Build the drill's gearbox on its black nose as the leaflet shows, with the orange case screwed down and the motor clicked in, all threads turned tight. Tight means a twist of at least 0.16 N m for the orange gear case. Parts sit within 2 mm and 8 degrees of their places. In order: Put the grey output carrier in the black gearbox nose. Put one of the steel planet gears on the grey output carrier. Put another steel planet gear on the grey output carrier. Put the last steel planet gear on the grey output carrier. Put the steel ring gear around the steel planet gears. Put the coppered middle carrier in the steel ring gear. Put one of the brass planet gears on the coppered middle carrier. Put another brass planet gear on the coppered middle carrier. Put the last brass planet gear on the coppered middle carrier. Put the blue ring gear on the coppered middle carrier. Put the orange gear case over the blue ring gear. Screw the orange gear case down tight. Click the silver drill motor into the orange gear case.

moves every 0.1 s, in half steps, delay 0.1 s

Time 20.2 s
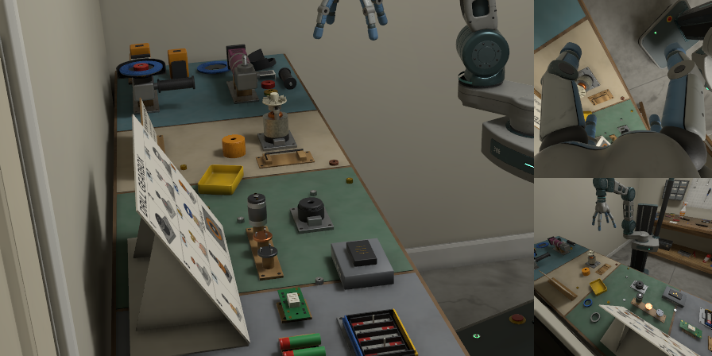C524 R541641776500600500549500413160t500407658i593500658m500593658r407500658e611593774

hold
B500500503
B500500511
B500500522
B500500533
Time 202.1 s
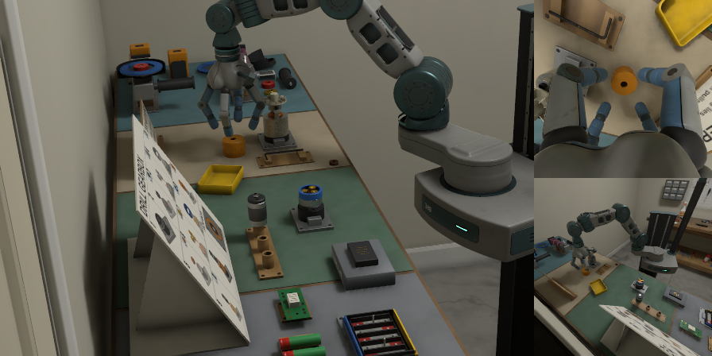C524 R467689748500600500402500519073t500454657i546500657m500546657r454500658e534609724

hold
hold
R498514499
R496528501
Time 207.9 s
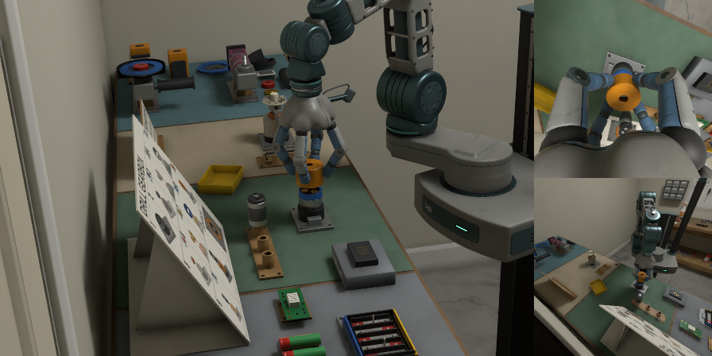C524 R510680655500600500471500404049t500467656i534500657m500535657r466500657e563594700

hold
R499516502
R499534502
R499538502
R500532500498500499500
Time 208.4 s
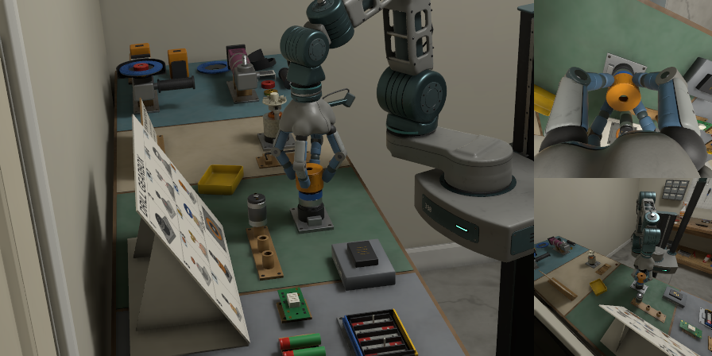C524 R510683656500600500471500404049t500467656i534500657m500535657r466500657e562594699

R500522500
R500516500
R500512500
R500512500
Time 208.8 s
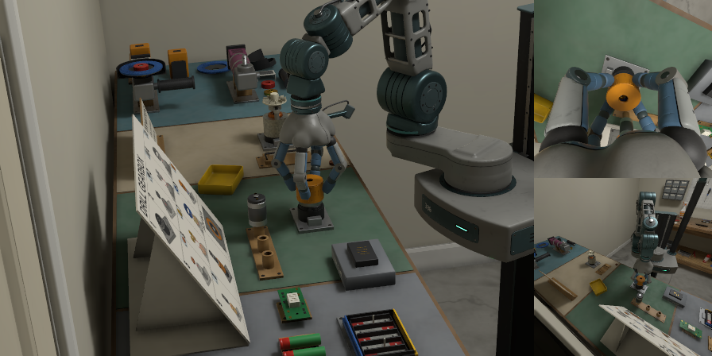C524 R510689656500600500471500404049t500467656i534500657m500535657r466500657e560594698

R500512500
R500512500
hold
R500502500
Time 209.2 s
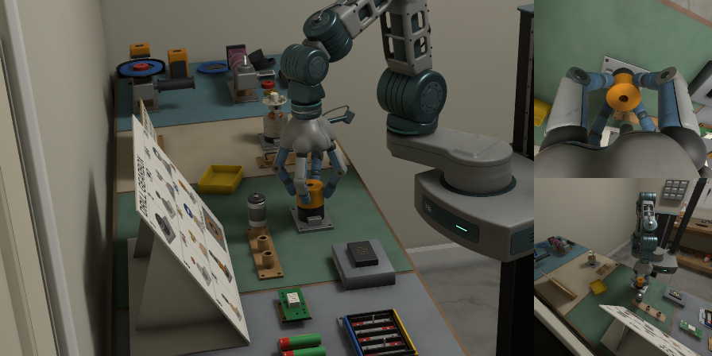C524 R510691656500600499471500404049t500467656i534500657m500535657r466500657e560594697

hold
hold
R500500500500522500500
R500500500500546500500
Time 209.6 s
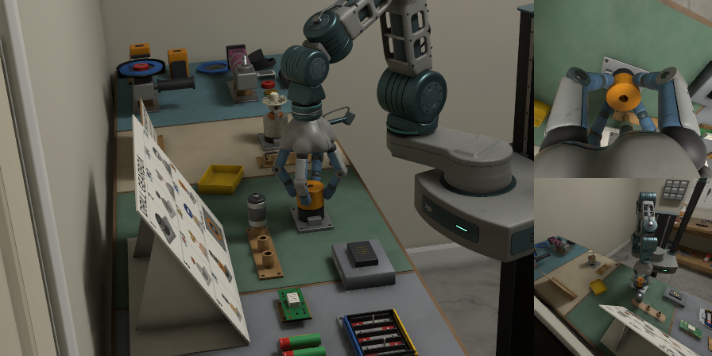C524 R510692656500600499469499405049t500467656i534500657m500535657r466500657e559594697

R500500500500572500500
R500500500500592500500
R498500499501602498500e496504501
R498500499501604498500
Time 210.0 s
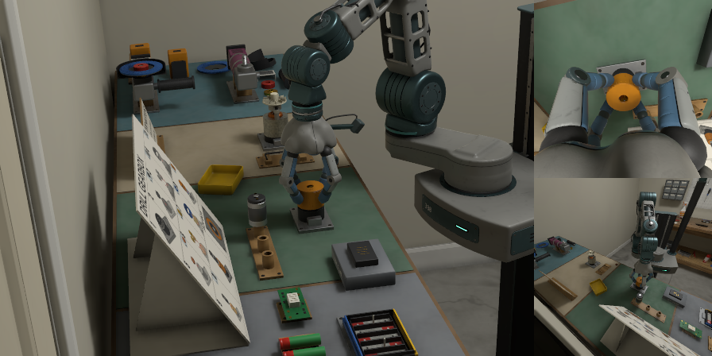C524 R510692655500600500423500437049t500467657i534500657m500535657r466500657e560594697

R499500502500604500500
R497500501500604500500
R497500501500606500500
R499500502500606500500
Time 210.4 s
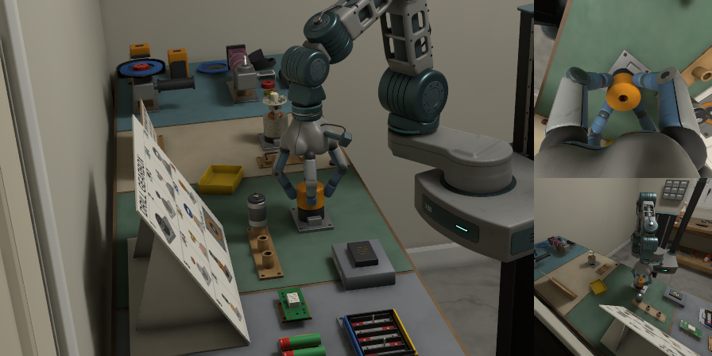C524 R510692655500600500400500508049t500467657i534500657m500535657r466500657e559594697

R499500502500604500500
R499500502500604500500
R499500502500604500500
R499500504500604500500
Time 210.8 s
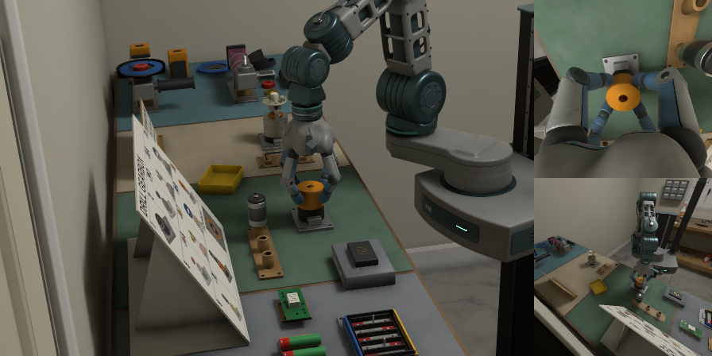C524 R510692655500600500434500575049t500467657i534500657m500535657r466500657e559594696

R499500504500604500500
R499500504500604500500e502504507
R499500504500606500500
R501500504500602500500
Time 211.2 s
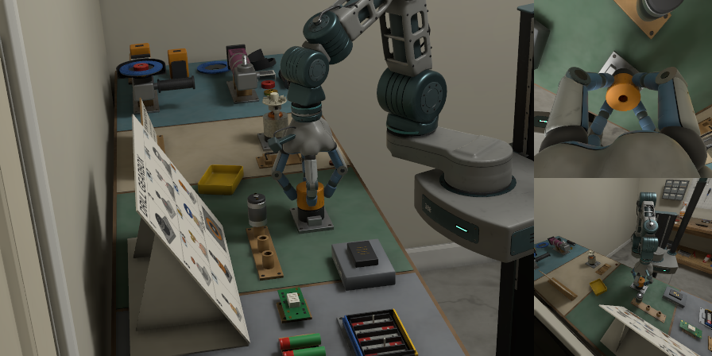C524 R510692655500600500495500600049t500467657i534500657m500535657r466500657e559594697

R499500502500584500500
R501500503500560500500
R501500503500532500500
hold
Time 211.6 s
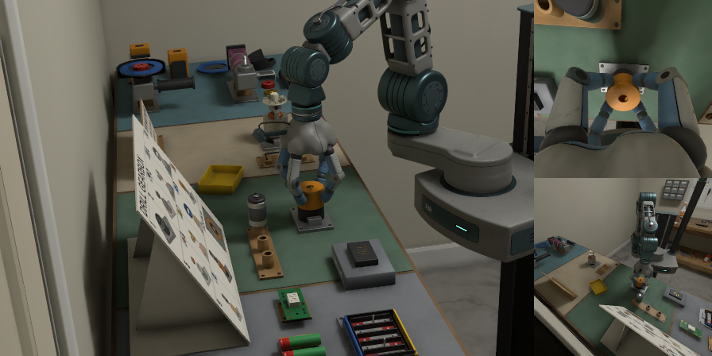C524 R510692655500600500556500583049t500467657i534500657m500535657r466500657e559594697

hold
R501500503500500500500t500507498i488500496m500488496r513500496
Rt500502500i496500499m500496499r504500499
Rt500499500i501500500m500501500r499500500
Rt500497500i503500500m500503500r497500500
Rt500496500i504500500m500504500r496500500
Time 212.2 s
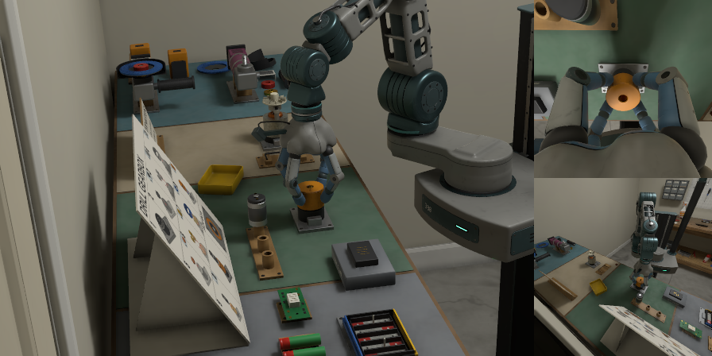C524 R510692655500600500558500581051t500466657i535500657m500536657r465500657e559594697

hold
Rm500501500
Rt500499500m500501500
R500500500500496500500t500499500i501500500r499500500
R500500500500478500500t500498500i502500500m500501500r499500500
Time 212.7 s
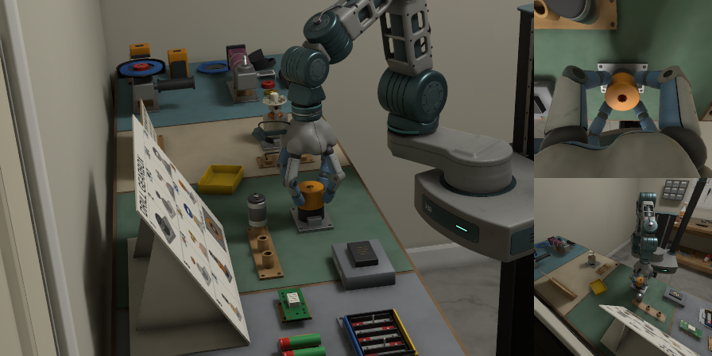C524 R510692656500600500558500581058t500462657i539500657m500539657r461500657e559594697

R500500500500454500500
R500500500500424500500r499500500
R500500500500402500500
R500500500500394500500
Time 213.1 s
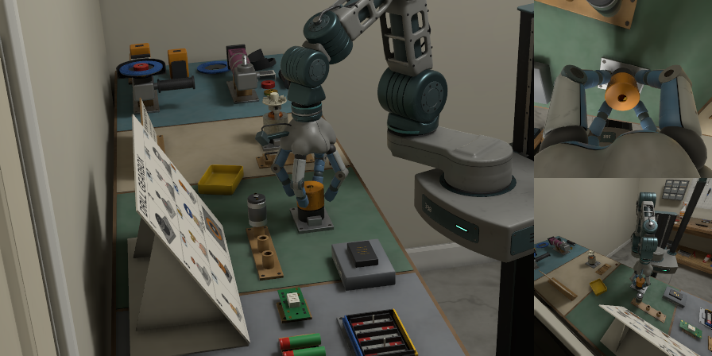C524 R510692656500600500529500596061t500460657i540500657m500540657r460500657e559594697

R500500500500392500500
R500498500500390500500
R500498500500390500500
R500500500500392500500
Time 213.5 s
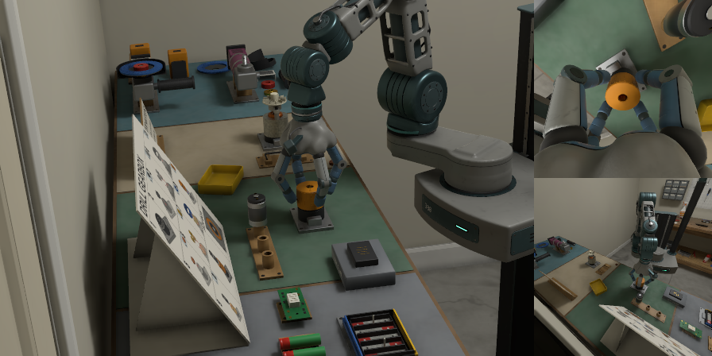C524 R510692656500600500451500587061t500460657i541500657m500540657r460500658e559594697

R500502500500392500500
R500500500500392500500
R500500500500390500500
R500500500500390500500
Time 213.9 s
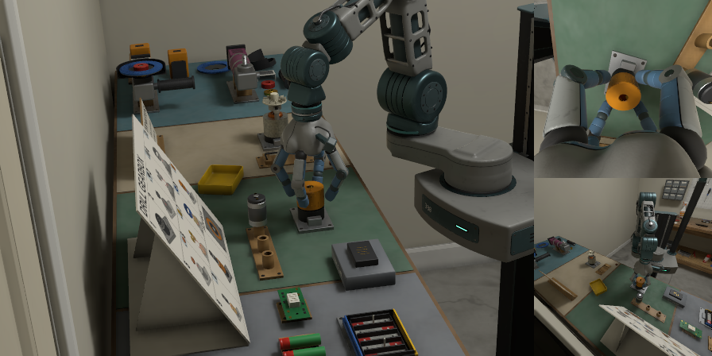C524 R510692656500600500403500526061t500460657i541500657m500540657r460500658e559594697

R500500500500392500500
R500500500500392500500
R500500500500392500500
R500500500500392500500
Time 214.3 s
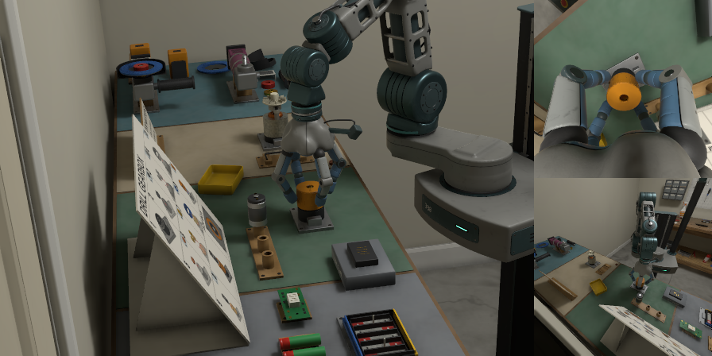C524 R510692656500600500415500448061t500460657i541500657m500540657r460500658e559594697

R501500498500390500500
R501500498500390500500
R500500500499392502500
R500500500499392502500
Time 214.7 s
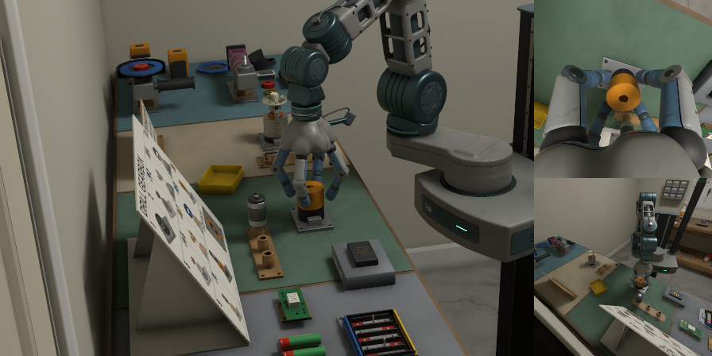C524 R510692656501600500479500402061t500460657i541500657m500540657r460500658e559594697

R500498500502392501500
R500500500502390501500
R500500500500394500500
R500500500500414500500
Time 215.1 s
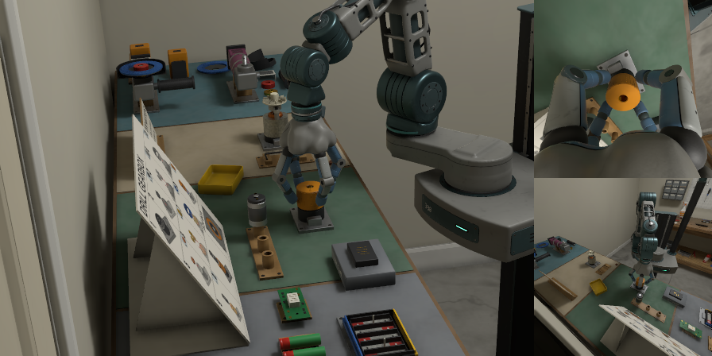C524 R510692655500600500556500417061t500460657i541500657m500540657r460500658e559594697

R500500500500438500500
R500500500500466500500
hold
hold
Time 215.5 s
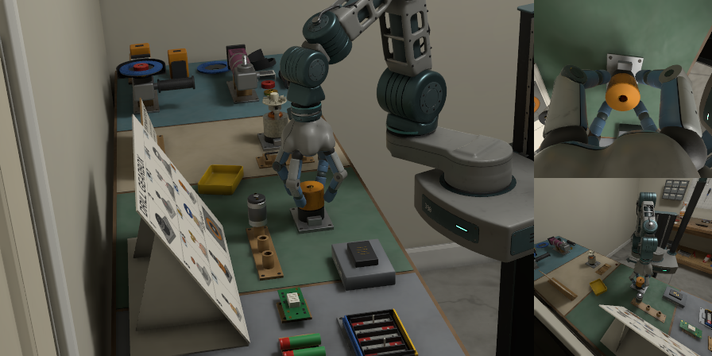C524 R510692656501600500588499452061t500460657i541500657m500540657r460500658e559594697

hold
Rt500504500i496500500m500496500r505500500
hold
Rt500504500i496500500r505500500
Rt500504500i496500500m500496500r505500500
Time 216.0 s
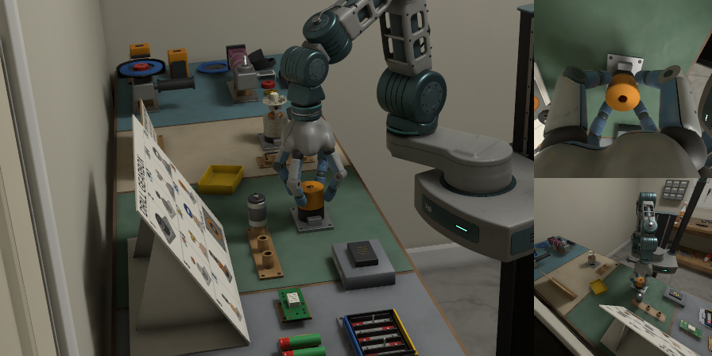C524 R510692656500600500588500452056t500462657i538500657m500537657r463500658e559594697

Rt500504500i496500500m500496500r500500499
R500500500t500504500i496500500m500501500
Rt500499500i495500500r499500499
Rt500503498i495500498m500494498r508500498
Rt500508497i489500496m500486496r515500496
Rt500512496i484500494m500481494r519500494
R500500500499504502500m500483494
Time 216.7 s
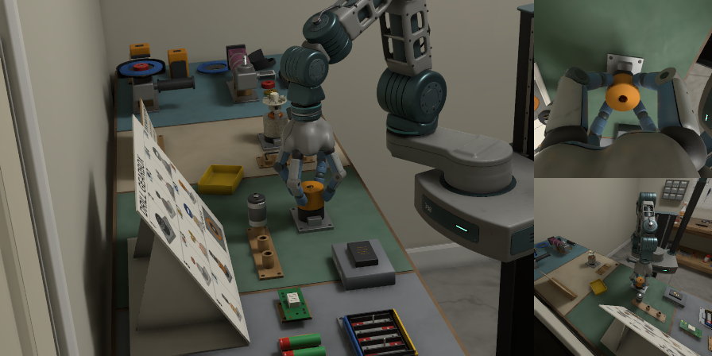C524 R510692656500600500588500452050t500466657i534500657m500535657r465500657e559594697

R500500500499522502500i484500494
R500500500500546500500
R500500500501574498500e499506504
R500500500500596500500
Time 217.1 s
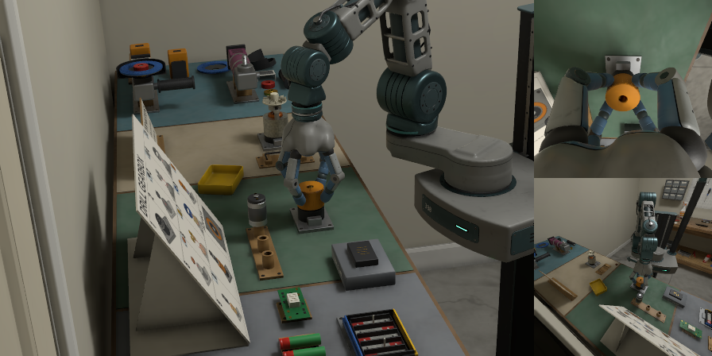C524 R510692656500600500579500438049t500467657i533500657m500534657r465500657e559594697

R500500500499608502500
R498500499500610500500
R498500499500610500500
R497500501500610500500
